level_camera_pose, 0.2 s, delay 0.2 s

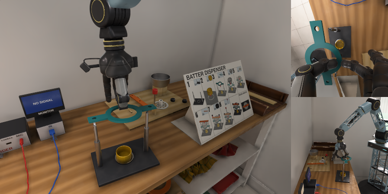R -74 296 490, 8 99 -13, -30 15 94, 8, tips 0 -17 158, 30 94 176, 0 14 161, -30 94 176. Camera 520, 1 47 88, 100 -2 0
R482574373508599487470515594008t500500500i500500500m500500500r500500500

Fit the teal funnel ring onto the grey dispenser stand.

R481575375507599489470512595000t500505497i500499500m500495498r500499500
